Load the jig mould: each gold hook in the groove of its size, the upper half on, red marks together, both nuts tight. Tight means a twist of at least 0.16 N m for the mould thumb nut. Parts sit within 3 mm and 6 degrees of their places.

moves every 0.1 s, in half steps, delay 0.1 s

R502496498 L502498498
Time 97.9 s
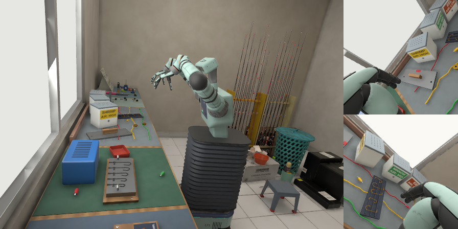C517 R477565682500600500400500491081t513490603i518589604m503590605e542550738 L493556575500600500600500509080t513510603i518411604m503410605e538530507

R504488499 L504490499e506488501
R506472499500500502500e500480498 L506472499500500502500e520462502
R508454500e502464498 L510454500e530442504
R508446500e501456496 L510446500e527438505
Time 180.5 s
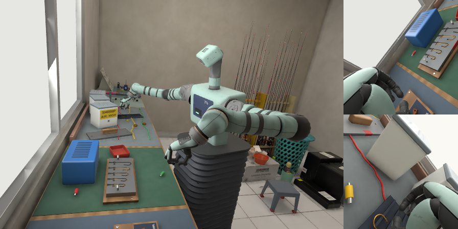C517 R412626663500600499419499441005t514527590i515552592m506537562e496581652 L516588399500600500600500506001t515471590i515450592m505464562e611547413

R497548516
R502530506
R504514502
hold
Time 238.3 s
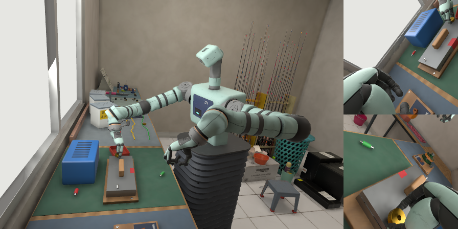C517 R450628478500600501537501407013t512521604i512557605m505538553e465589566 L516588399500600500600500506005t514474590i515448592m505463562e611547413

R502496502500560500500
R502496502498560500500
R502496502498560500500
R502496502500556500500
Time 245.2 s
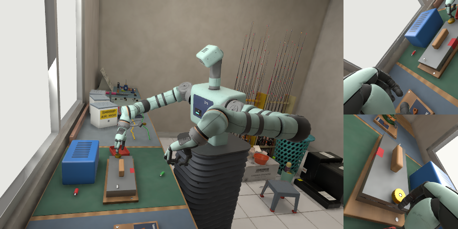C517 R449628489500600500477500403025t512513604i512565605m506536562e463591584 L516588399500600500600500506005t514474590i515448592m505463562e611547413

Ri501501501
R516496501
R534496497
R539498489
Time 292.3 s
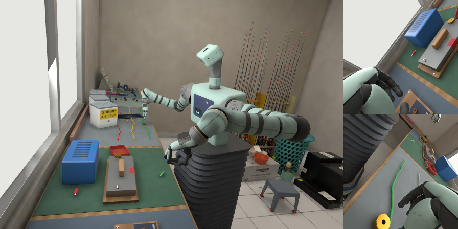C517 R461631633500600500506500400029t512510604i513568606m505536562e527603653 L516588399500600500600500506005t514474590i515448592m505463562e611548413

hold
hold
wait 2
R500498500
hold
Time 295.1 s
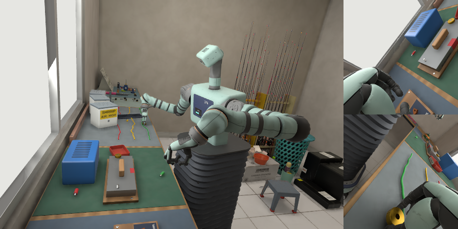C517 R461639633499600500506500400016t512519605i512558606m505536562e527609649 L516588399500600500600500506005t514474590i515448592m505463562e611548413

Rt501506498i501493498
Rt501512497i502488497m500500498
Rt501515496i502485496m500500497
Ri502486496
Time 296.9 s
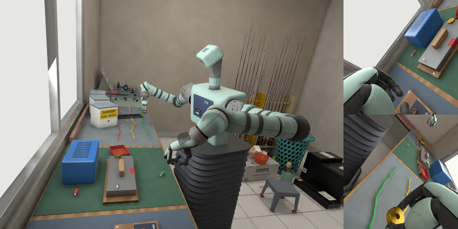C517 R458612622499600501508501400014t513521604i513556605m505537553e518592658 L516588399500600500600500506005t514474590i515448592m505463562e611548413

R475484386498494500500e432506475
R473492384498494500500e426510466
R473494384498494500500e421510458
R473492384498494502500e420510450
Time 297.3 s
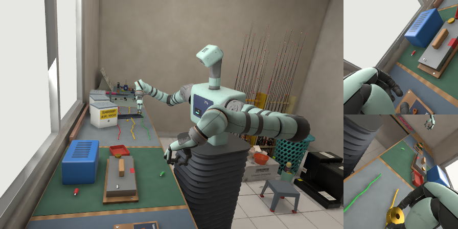C517 R452608597501600501513501401014t513521604i513556605m505537553e502592651 L516588399500600500600500506005t514474590i515448592m505463562e611548413

R473492384498494502500e420510442
R473492382498494502500e419510432
R473494382498494502500e422510424
R473494382498492502500e426510414
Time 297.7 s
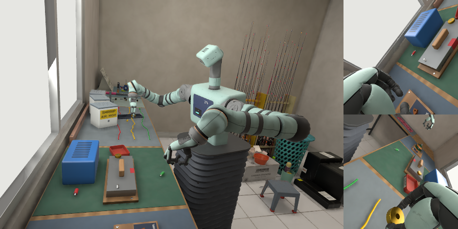C517 R446607571501600501517501402014t513521604i513556605m505537553e484593637 L516588399500600500600500506005t514474590i515448592m505463562e611548413

R473492382498492502500e431510404
R473492382498494502500e440508399
R473492382498494502500e446504393
R475492382498494502500e455500388
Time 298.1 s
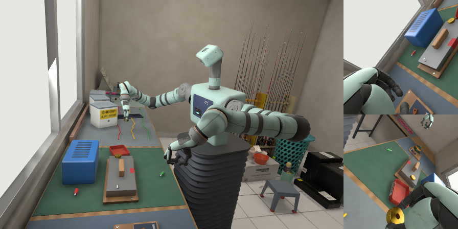C517 R440607545501600501523501403014t513521604i513556605m505537553e470594616 L516588399500600500600500506005t514474590i515448592m505463562e611547413

R475494382498494502500e461496385
R473492382498492502500e469490381
R473492382498492502500
R475492382498494502500
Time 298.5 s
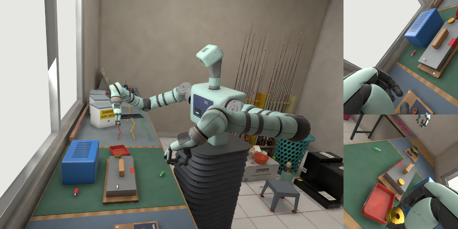C517 R434606520502600500528500404014t513521604i513556605m505537553e463591591 L516588399500600500600500506005t514474590i515448592m505463562e611547413

R477494386500494504500
R482494402500496504500
R484494421
R490494443
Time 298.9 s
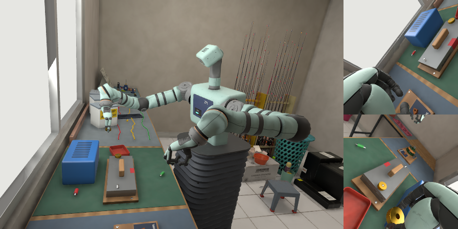C517 R428605497501600501531500405014t513521604i513556605m505537553e462583568 L516588399500600500600500506005t514474590i515448592m505463562e611547413

R495496465
R497496486
hold
hold
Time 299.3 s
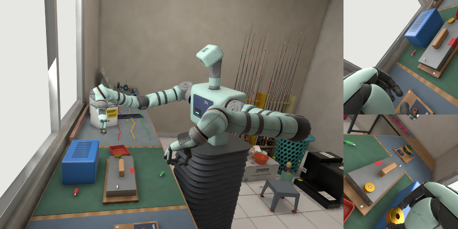C517 R427605490500600500531500405014t513521604i513556605m505537553e463580563 L516588399500600500600500506005t514474590i515448592m505463562e611547413

R504498502
hold
R502496502 B500500501
R502496502500498500500 B501504509
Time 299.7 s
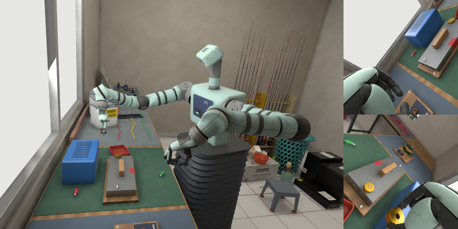C517 R427605489500600500531500405014t513521604i513556605m505537553e463580563 L516588399500600500600500506005t514474590i515448592m505463562e611547413

B503510524
B504517541
R505496494 B505522554
B505526561
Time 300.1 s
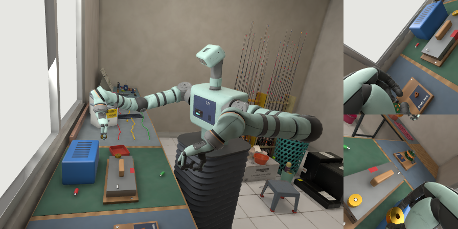C517 R436605467501600500543500410014t513521604i513556605m505537553e464580543 L535588387500600500599500517005t514474590i515448592m505463562e628547411

B505527565
B505526563
B505523556
B504518544
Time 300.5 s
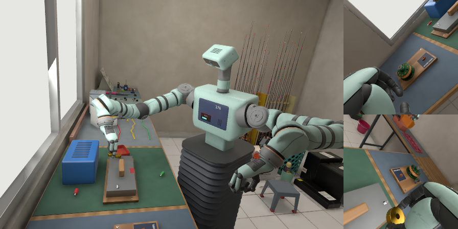C517 R458605430500600501559501419014t513521604i513556605m505537553e470580511 L570589370500600500594500535005t514474590i515448592m505463562e656547413

B503512528
B501505512
hold
hold
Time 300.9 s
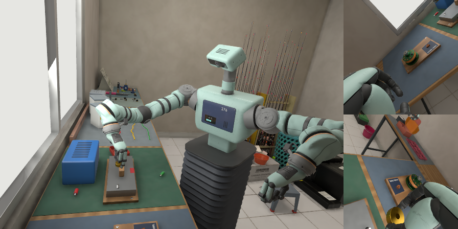C517 R464605421500600501563501422014t513521604i513556605m505537553e472580503 L580588367500600500592500540005t514474590i515448592m505463562e664547414

hold
hold
hold
hold
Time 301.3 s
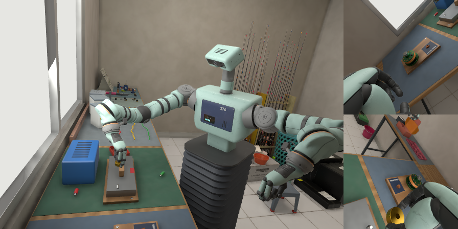C517 R464605421500600501563500422014t513521604i513556605m505537553e473580503 L580588367500600500592500540005t514474590i515448592m505463562e664547414

hold
hold
hold
R503514503
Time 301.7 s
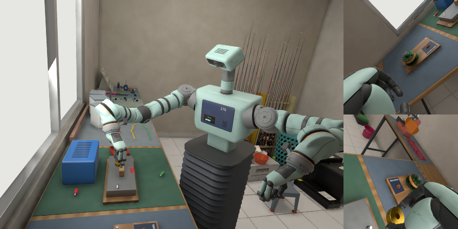C517 R464605421500600500563500422014t513521604i513556605m505537553e473580503 L579588368500600500592500540005t514474590i515448592m505463562e664547414

R504534502
R502546501
R502550501
R503540503
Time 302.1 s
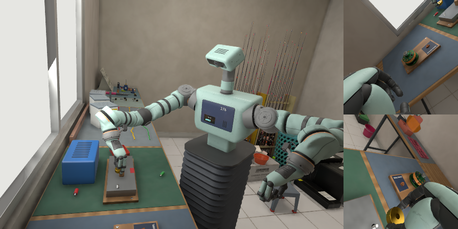C517 R465615421500600501563500422014t513521604i513556605m505537553e474584503 L580588367500600500592500540005t514474590i515448592m505463562e664547414

R503522503
R501508503
R501500503
hold
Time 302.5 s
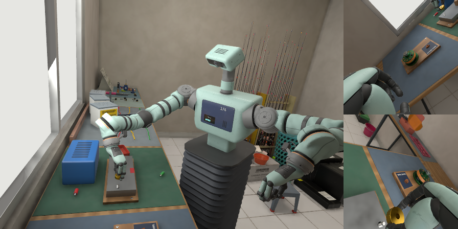C517 R465618421500600501563500422014t513521604i513556605m505537553e475586504 L580588367500600500592500540005t514474590i515448592m505463562e664547414

R500496504
R500498504
R498512504
R498524504
R497526505
R498518504
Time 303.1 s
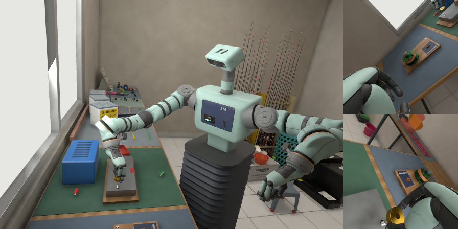C517 R465622421500600501563500422014t513521604i513556605m505537553e476588504 L580588367500600500592500540005t514474590i515448592m505463562e664547414

R500508504
R500500504
hold
hold
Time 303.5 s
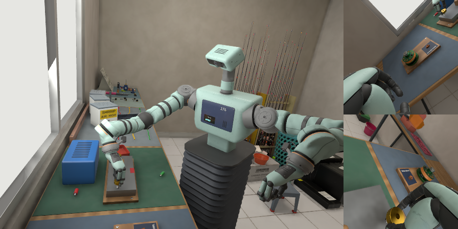C517 R464625421500600501563500422014t513521604i513556605m505537553e476588504 L580588367500600500592500540005t514474590i515448592m505463562e664547414

hold
hold
hold
R500496504
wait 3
R502500505
R502504505
R500506504
R501506503
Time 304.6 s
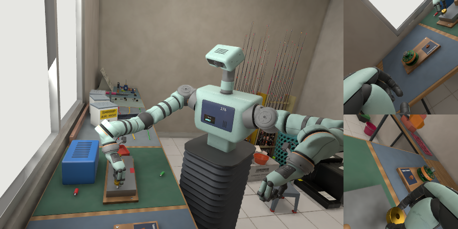C517 R464626421500600500563500422014t513521604i513556605m505537553e476589504 L580588367500600500592500540005t514474590i515448592m505463562e664547414

R501508503
R499510502
hold
R499502502
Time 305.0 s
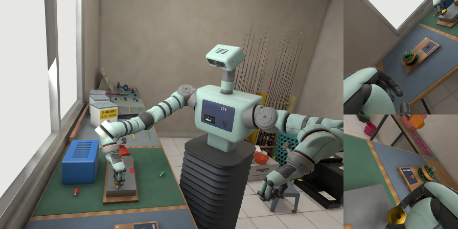C517 R464627421500600500563500422004t513526603i514549603m505537553e477589504 L580588368500600500592500540005t514474590i515448592m505463562e664548414

Rt501509498
hold
R500498504498504499500
R500498504498524499500t500510497i500493498
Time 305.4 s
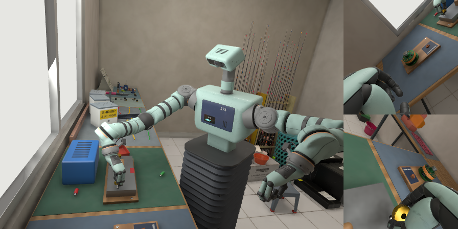C517 R464628421500600500563500422004t513527603i514548603m505538553e477590504 L580588367500600500592500540005t514474590i515448592m505463562e664547414

R500498504500544500500
R500498504500552500500
R498498504500554500500
R499498502500556500500
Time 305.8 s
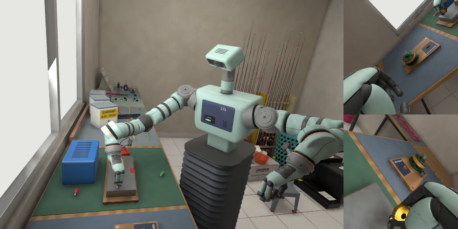C517 R464628421500600500535500406004t513527603i513549604m505538553e475596512 L580588367500600500592500540005t514474590i515448592m505463562e664547414

R501498503499556502500
R500498504499556502500
R500498504498554499500
R501498503498554499500
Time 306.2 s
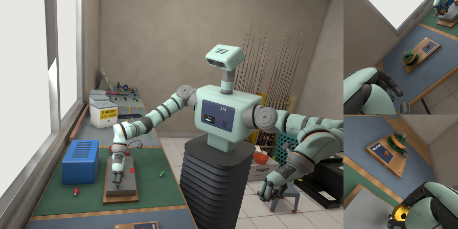C517 R464628421500600500492500400004t513527603i513549604m505538553e476600516 L580588367500600500592500540005t514474590i515448592m505463562e664547414

R501496503500554500500
R501496503500556500500
R501498503500556500500
R501498503500556500500
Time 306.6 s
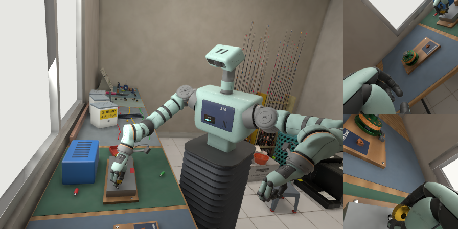C517 R464628421500600500452500412004t513527603i513549604m505538553e479603513 L579588367500600500592500540005t514474590i515448592m505463562e664547414

R501496503500550500500
R501496503500530500500
hold
R500498504500502500500
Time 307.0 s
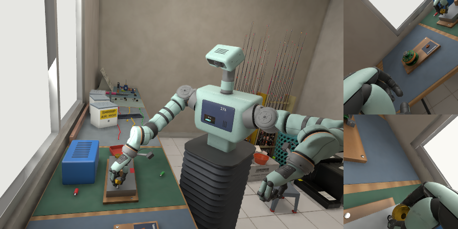C517 R464628421500600500429500430004t513527603i513549604m505538553e483604510 L580588367500600500592500540005t514474590i515448592m505463562e664547414

hold
hold
R503496503t500507498i501494498
R506496505t500502499i500498499
R507494508t500499500i500501500
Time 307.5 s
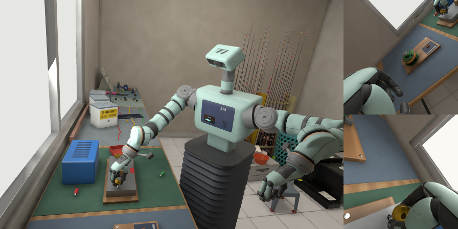C517 R464628421500600500428500430004t513527603i513550604m505538553e484604510 L580588367500600500592500540005t514474590i515448592m505463562e664547414

R508494512t500499500
R504494530t500498500i500500499
R503494546t500497500i500499499
R517496543t500494501i501502500m500500501
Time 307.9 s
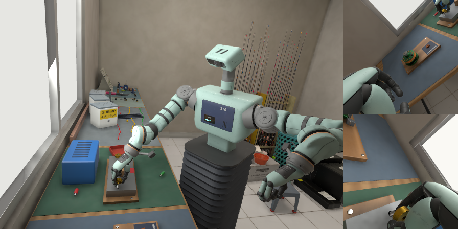C517 R465627425500600500428500430008t513525603i513554604m505538553e483608514 L579588367500600500592500540005t514474590i515448592m505463562e664547414

R532496526t500490501i500510501m500498503
R539498496t500491501i500510501m500498506
R535498472i500508501m500500507
R513498462t500497500m500500505
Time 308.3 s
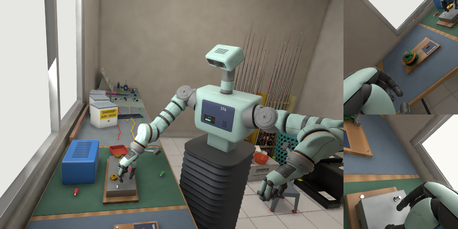C517 R472627428500600500428500430021t513516604i513562605m505536557e487610513 L580588368500600500592500540005t514474590i515448592m505463562e664547414

R487498465t500498500i500502500m500501504
R467496485
R458496509
R468496531
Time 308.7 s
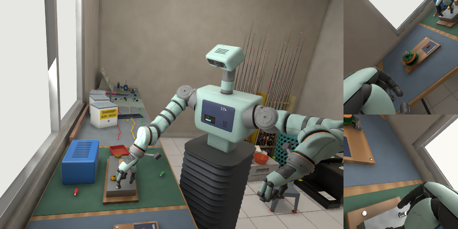C517 R469627422500600501428500430025t513513604i513565605m505537562e485606510 L580588367500600500592500540005t514474590i515448592m505463562e664547414

R486496544
R514498537
R534498522
R538498498
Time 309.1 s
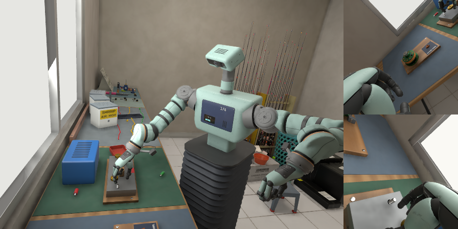C517 R468627429500600500428500430025t513513604i513565605m505537562e486611516 L580588368500600500592500540005t514474590i515448592m505463562e664547414

R533498476
R512498464
R488498464
R468496483
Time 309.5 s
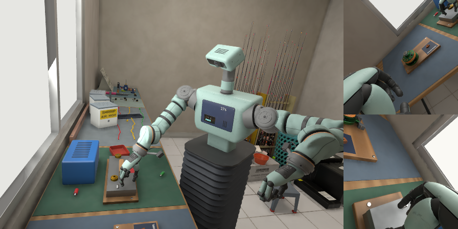C517 R473627423500600500428500430025t513513604i513565605m505537562e488608510 L580588367500600500592500540005t514474590i515448592m505463562e664547414

R459496507
R468496531
R486496544
R513498539e496516527
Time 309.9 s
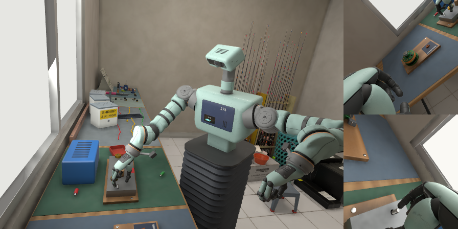C517 R466627426500600500428500430025t513513604i513565605m505537562e484609514 L579588367500600500592500540005t514474590i515448592m505463562e664547414

R533498524
R538498498
R534498474
R513498462
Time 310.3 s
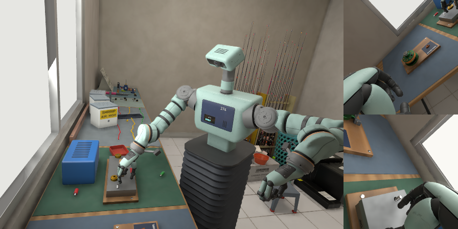C517 R472627428500600500428500430025t513513604i513565605m505537562e487610513 L580588368500600500592500540005t514474590i515448592m505463562e664547414

R488498464
R476496480
R473496496
R474496508
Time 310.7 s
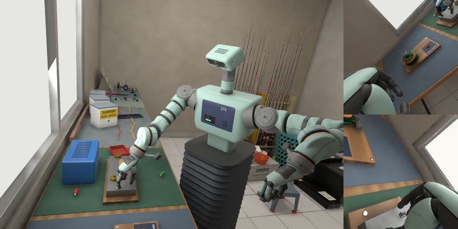C517 R470628421500600501428500430025t513513604i513565605m505537562e486606509 L579588367500600500592500540005t514474590i515448592m505463562e664547414

R481496513
R490496508
hold
hold
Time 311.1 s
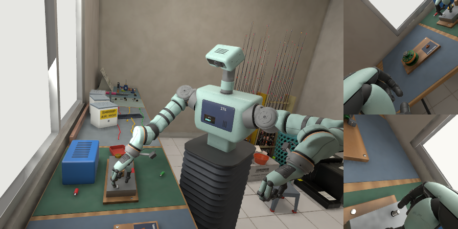C517 R466627423500600500428500430025t513513604i513565605m505537562e485606511 L580588367500600500592500540005t514474590i515448592m505463562e664547414

hold
R496498527
R496500547
R512498541
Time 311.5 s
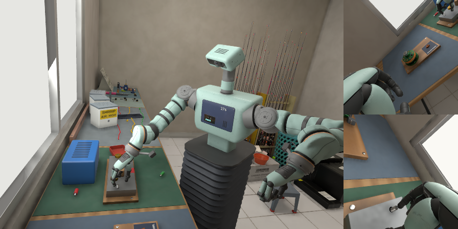C517 R466628427500600500428500430025t513513604i513565605m505537562e484609515 L580588367500600500592500540005t514474590i515448592m505463562e664547414

R531496523
R536498503
R531498490
R520498485e504492482
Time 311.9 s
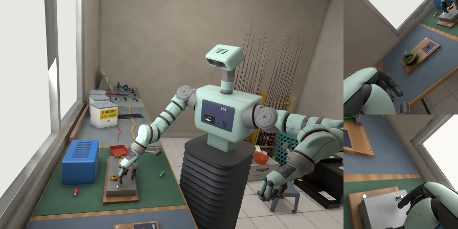C517 R473628429500600500428500430025t513513604i513565605m505537562e487611515 L580588367500600500592500540005t514474590i515448592m505463562e664547414

R511498485
R504498491
hold
R501496503
